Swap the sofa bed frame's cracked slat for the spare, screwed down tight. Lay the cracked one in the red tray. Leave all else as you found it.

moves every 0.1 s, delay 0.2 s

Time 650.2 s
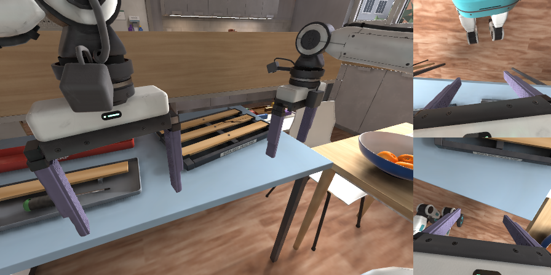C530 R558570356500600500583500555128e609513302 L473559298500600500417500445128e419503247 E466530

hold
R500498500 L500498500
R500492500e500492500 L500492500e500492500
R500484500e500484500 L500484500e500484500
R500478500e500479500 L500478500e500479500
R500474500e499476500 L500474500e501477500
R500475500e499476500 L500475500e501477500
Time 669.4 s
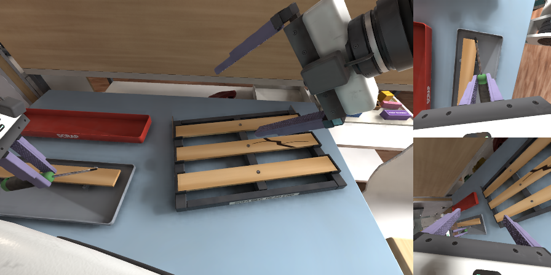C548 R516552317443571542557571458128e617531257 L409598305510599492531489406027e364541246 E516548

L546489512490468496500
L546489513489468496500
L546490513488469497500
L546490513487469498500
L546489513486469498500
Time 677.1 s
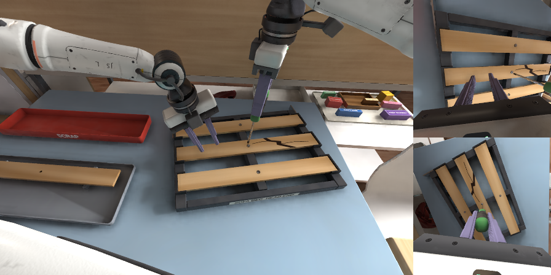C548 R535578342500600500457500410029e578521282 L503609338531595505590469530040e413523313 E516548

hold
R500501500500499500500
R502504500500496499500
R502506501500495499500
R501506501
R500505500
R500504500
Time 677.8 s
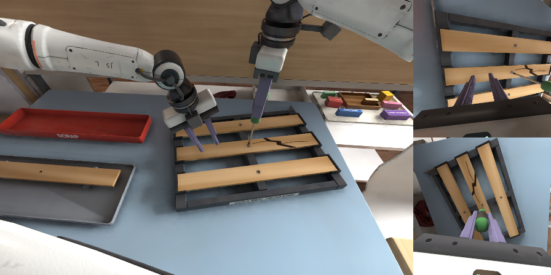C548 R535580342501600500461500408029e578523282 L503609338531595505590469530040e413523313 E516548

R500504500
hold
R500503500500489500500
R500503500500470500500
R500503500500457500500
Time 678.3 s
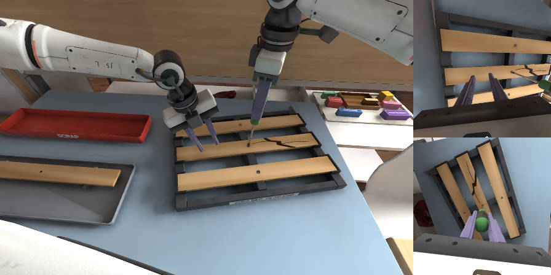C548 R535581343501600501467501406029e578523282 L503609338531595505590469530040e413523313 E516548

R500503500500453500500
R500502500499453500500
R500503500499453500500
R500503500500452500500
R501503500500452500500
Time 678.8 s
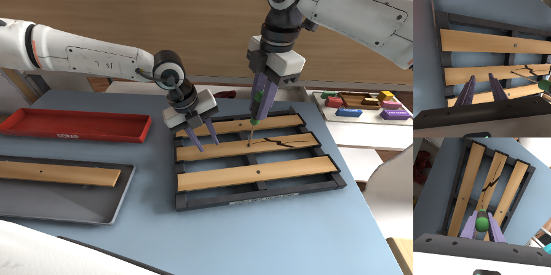C548 R535581343500600501549501413029e579525282 L503609338531595505590469530040e413523313 E516548

R501503500500453500500
R501503500500453500500
R501503500500452499500
R501503500500452499500
R501503500500453499500
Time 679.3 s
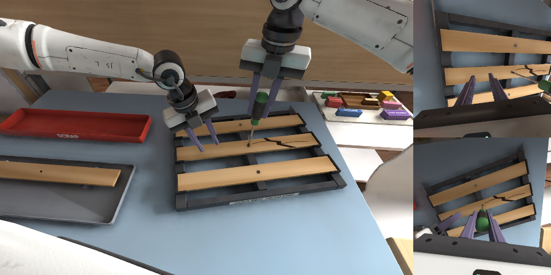C548 R535581342499600501599501484029e580527282 L503609338531595505590469530040e413523313 E516548

R501503500500453500500
R501503501500452500500
R501503501500452499500
R500503500500453499500
R501503500500453499500
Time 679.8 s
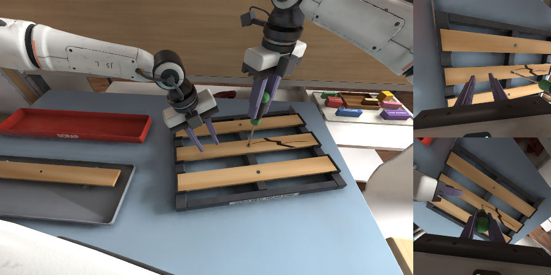C548 R535581342498600500574501567029e579528283 L503609338531595505590469530040e413523313 E516548

R501504500500452500500
R501504500500452500500
R501503500500453500500
R500503500500453500500
R500503500501452500500
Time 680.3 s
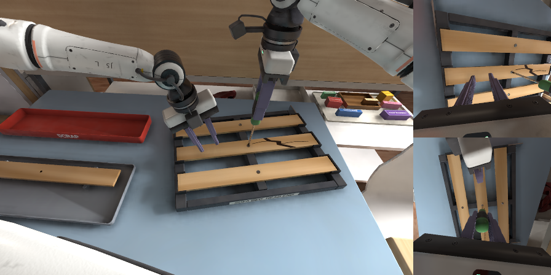C548 R535581342499600499495501600029e578529283 L503609338531595505590469530040e413523313 E516548

R500503500501452500500
R501504501500453500500
R500504501500453500500
R500503501500452500500
R500504501500454500500
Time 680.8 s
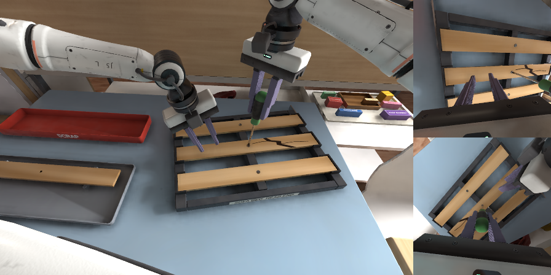C548 R535581342500600499419501559029e577530283 L503609338531595505590469530040e413523313 E516548

R501504500500470500500
hold
hold
R500504501500500500500
R500503501
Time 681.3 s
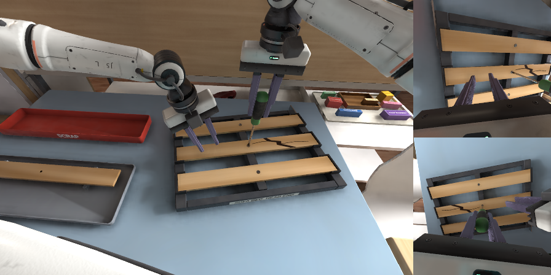C548 R535581342501600499402501518029e577530283 L503609338531595505590469530040e413523313 E516548

R500499500
R500495500500503500500
R500493500500522500500
R500495500500545500500e500496499
R500498500500557500500e503497498
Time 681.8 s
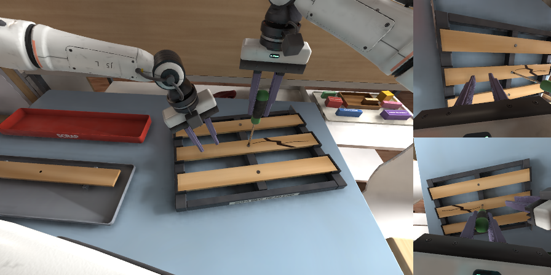C548 R535579342501600499405501531029e577529283 L503609338531595505590469530040e413523313 E516548

R500499500500559500500
R500499500500559500500
R500500500500559500500
R500500500500559500500e501501500
R500500500500559500500
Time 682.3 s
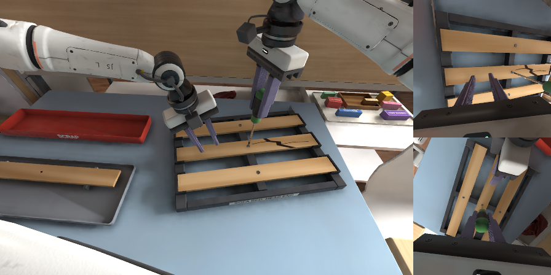C548 R535579342499600499484501599029e577530283 L503610338531595505590469530040e413523313 E516548

R500499500500559500500
R500499500499559500500e501498499
R500500501499559500500
R500500501500560500500
R500500500500559500500
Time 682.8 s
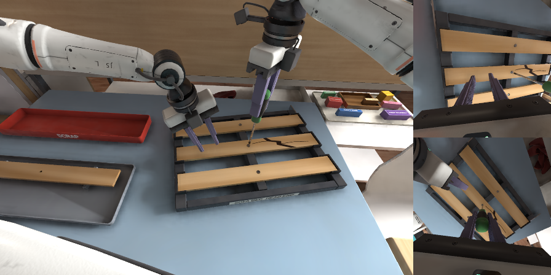C548 R535579343499600500582501557029e578530283 L503609338531595505590469530040e413523313 E516548

R500499500500559500500
R500499500500559500500e501499499
R500500500500559500500
R500499500500560500500
R500500500500560500500
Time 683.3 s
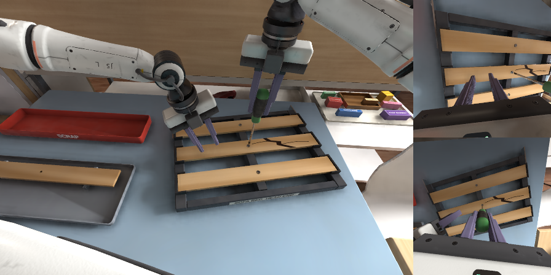C548 R535579343500600501587501451029e578531283 L503609338531595505590469530040e413523313 E516548

R500499500500559500500e500499499
R500500499500559500500
R501499500500559500500
R500499500500556500500
R500500500500537500500
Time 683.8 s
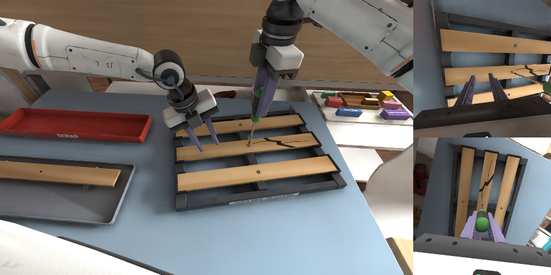C548 R535578342501600501494501400029e577531283 L503609338531595505590469530040e413523313 E516548

R500500500500514500500
hold
hold
R499501499
R499503499
R500506499
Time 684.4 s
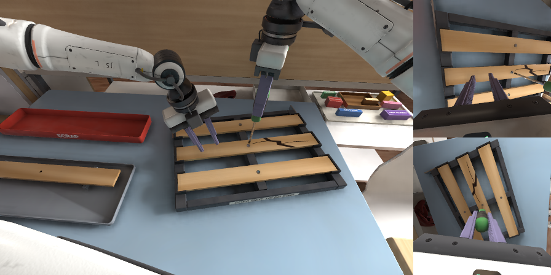C548 R535578342501600500462501408029e576532283 L503609338531595505590469530040e413523313 E516548

R500507500500499500500
R500506500500491500500e504499498
R500504500500479500500e504499498
R500502500500463500500e504500498
R500502500500450500500
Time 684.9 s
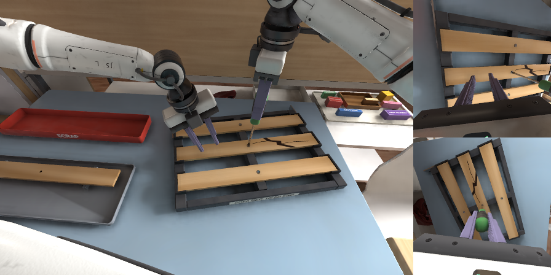C548 R535581342501600501471501404029e578532283 L503609338531595505590469530040e413522313 E516548

R500502500499444500500
R500502500499443500500
R500502500499443500500 L500500501
R500502500499443500500e502498498
R500502500499443500500
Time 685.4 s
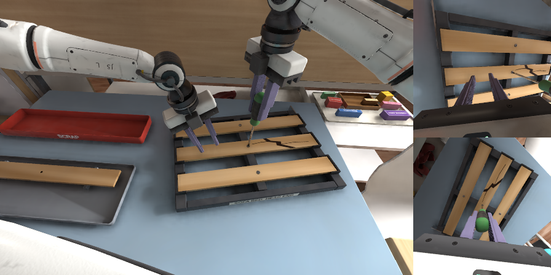C548 R535581342500600502562501422029e578533283 L503610338531595505590469530040e413523313 E516548

R500502500499443500500
R500502499500442500500
R500502499500442500500
R500502500500443500500e500497500
R500502500499443500500
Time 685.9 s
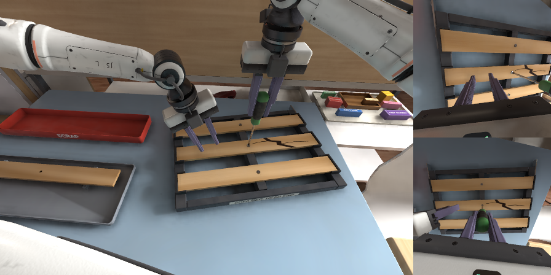C548 R535581342499600501598501518029e579532283 L503609338531595505590469530040e413523313 E516548

R500502500500442500500
R500502499500442500500
R500502499500443500500
R500502500500443500500e499497500
R500502500500443500500
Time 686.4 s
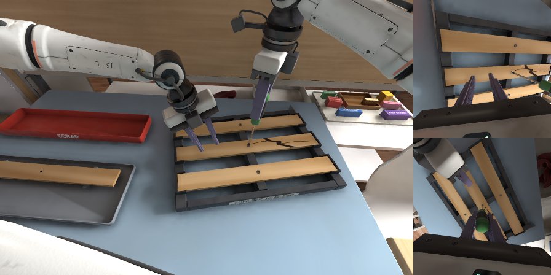C548 R535581342499600500530501595029e578531283 L503609338531595505590469530040e413523313 E516548

R500502500500443500500
R500502500500442500500
R500502500500442500500
R500502500500443500500e500498500
R500502500500447500500
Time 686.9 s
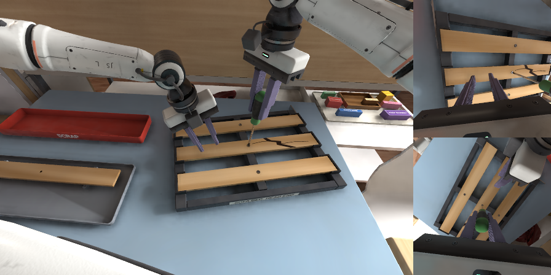C548 R535581342500600499430501572029e577530283 L503609338531595505590469530040e413523313 E516548

R500498500500466500500
R500494500500492500500
R500492500500523500500
R500495500500547500500e499496500
R500498500500557500500e501498499
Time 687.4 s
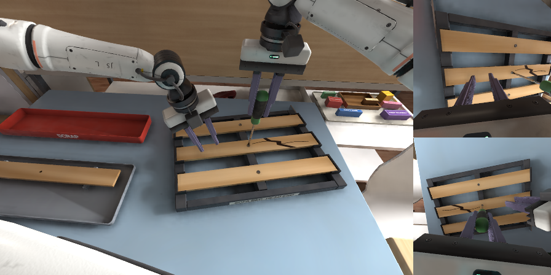C548 R535579342501600499403501525029e577529283 L503609338531595505590469530040e413523313 E516548

R500499500500559500500
R500499500500559500500
R500499500500559500500
R500500500500559500500e501499500
R500500500500559500500
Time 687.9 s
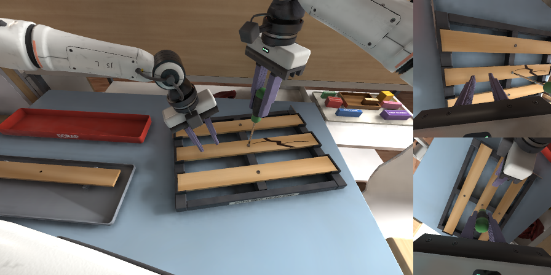C548 R535578342500600499476501597029e577529283 L503609338531595505590469530040e413523313 E516548

R500499500500559500500
R500500500500559500500
R500500500499559500500e501498499
R500500500500560500500
R500499500500560500500
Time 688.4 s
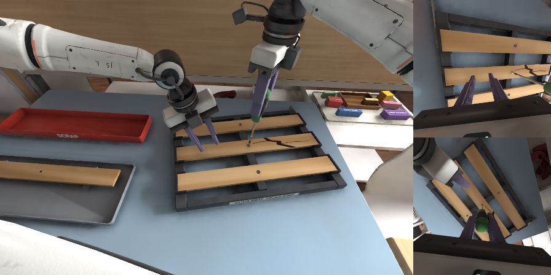C548 R535578342499600500576501564029e578529283 L503609338531595505590469530040e413522313 E516548

R500500500500559501500
R500499501500559501500
R500499500500559500500e499500500
R500500500500559500500
R500499500500559500500e499499500
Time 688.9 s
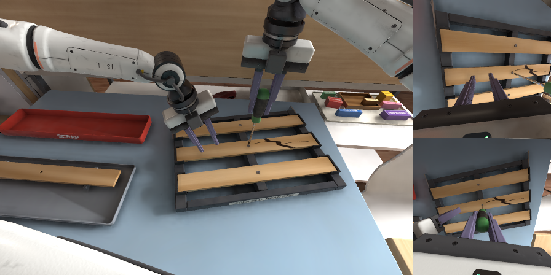C548 R535578342499600501591501459029e578531283 L503610338531595505590469530040e413523313 E516548

R500499500500559500500
R500500500500559500500
R500500499500559500500e500499500
R500500500500555500500
R500499500500535500500
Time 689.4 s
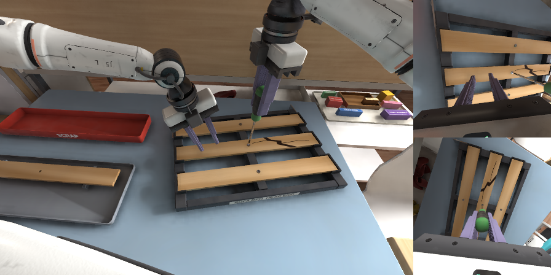C548 R535577342501600501503501400029e577530283 L503608338531595505590469530040e413522313 E516548

hold
R500500500500502500500
hold
hold
R500501501
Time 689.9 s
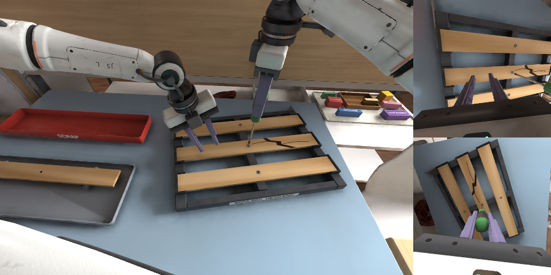C548 R535578342501600500461501408029e577531283 L503609338531595505590469530040e413523313 E516548

R501502501
R501505500
R500508500500499500500
R500507500500491500500
R500504500500479500500
R500502500500463500500
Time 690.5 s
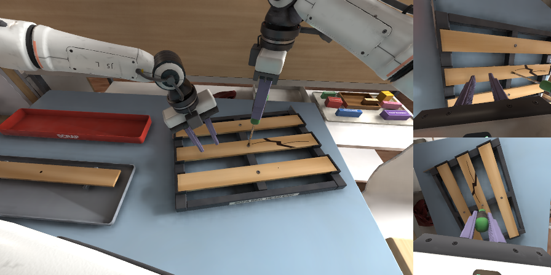C548 R535581342501600500467501406029e577532283 L503609338531595505590469530040e413523313 E516548

R500502500500450500500
R500502500500444500500e502497500
R500502500500443500500
R500502500500442500500
R500502500500442500500
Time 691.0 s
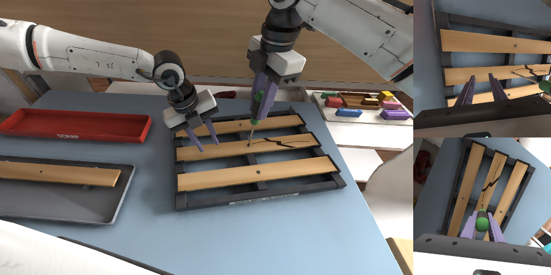C548 R535581342500600501553501415029e578531283 L503609338531595505590469530040e413523313 E516548

R500502500500442499500
R500502500500442499500e500497500
R500502500500443500500
R501502500500443500500
R500502500500442499500
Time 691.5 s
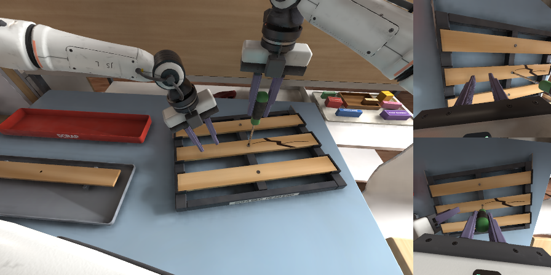C548 R535581342499600501600501507029e579531283 L503609338531595505590469530040e413523313 E516548

R500502501500442499500
R500502501500442500500e500497499
R501502500500443500500
R500502500501443500500
R500502500500442500500
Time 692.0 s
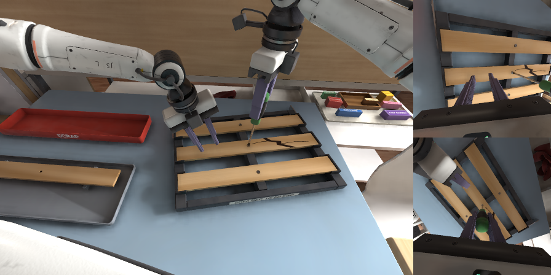C548 R535581342498600499541501591029e578530283 L503609338531595505590469530040e413523313 E516548

R500502501500442500500
R500502500500442500500e499496500
R500502500501442500500
R500502500501443500500
R500502501500443500500
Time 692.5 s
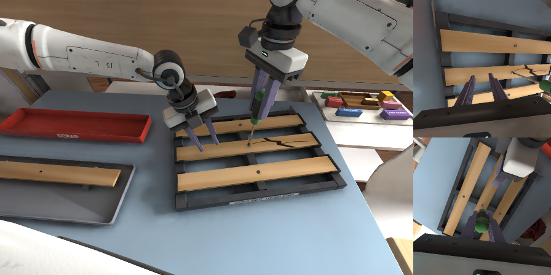C548 R535580342500600499438501579029e578529283 L503609338531595505590469530040e413523313 E516548

R500501501500446500500
R500497500500466500500
R500493500500492500500
R500492500500523500500e501494498
R500495500500547500500e502496498
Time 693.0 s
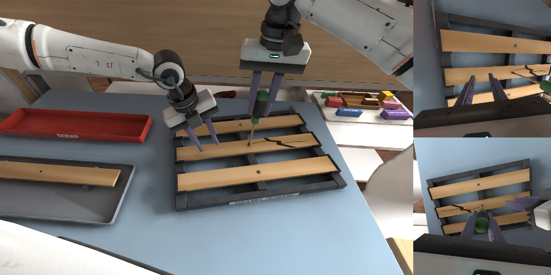C548 R535579342501600499402501520029e577529283 L503609338531595505590469530040e413523313 E516548

R500498500500557500500e500499500
R500500500500559500500
R500499500500559500500
R500499500500559500500e501499500
R500500500500559500500
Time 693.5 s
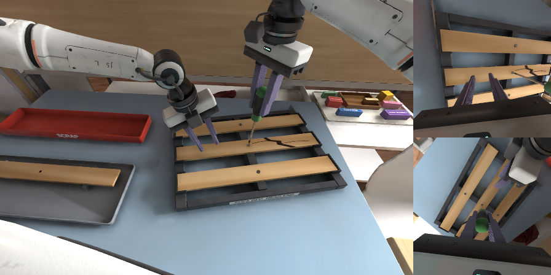C548 R535578342499600499465501594029e577528283 L503609338531595505590469530040e413522313 E516548

R500500500500559500500
R500500500500559500500
R500499500500559500500e501498500
R500499500499559500500
R500499500500559500500
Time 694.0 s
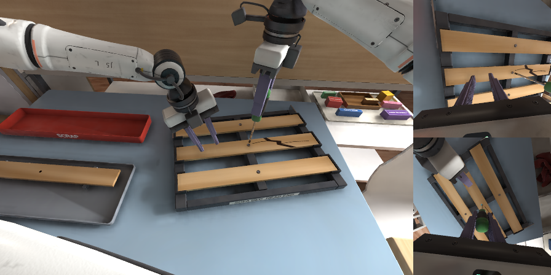C548 R535578342499600500569500573029e578529283 L503609338531595505590469530040e413523313 E516548

R500500500500560500500
R500500500500560500500e501499499
R500500500500559501500
R500499500500559500500
R500500500500559500500
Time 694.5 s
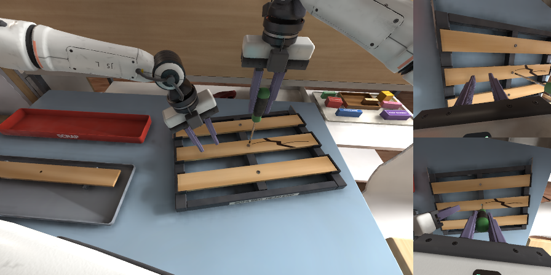C548 R535578342500600501595501469029e578529283 L503609338531595505590469530040e413523313 E516548

R500500500500559500500e499499500
R500499500500559500500
R500499500500559500500
R500500500500559500500
R500500500500555500500e500500499
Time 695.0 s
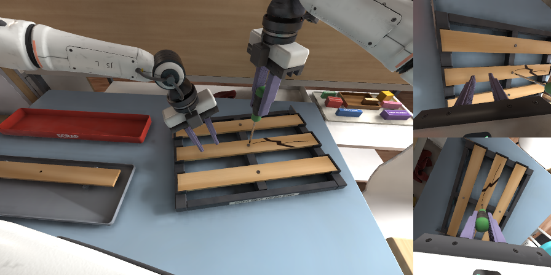C548 R535578342501600500514500401029e577529283 L503609338531595505590469530040e413523313 E516548

R500500500501535500500
R500499500
R500499500500502500500
hold
hold
